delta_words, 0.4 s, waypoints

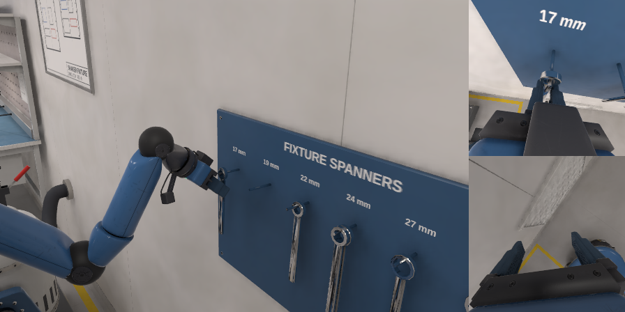R -1 836 613, 31 92 23, -9 27 -96, 94. L -34 410 919, 59 67 45, 60 0 -80, 17. Camera 1732, 0 33 94, 100 0 0

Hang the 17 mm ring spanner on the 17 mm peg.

R right 0 L right 16 down 6 away 12 tipaway 0 close 17
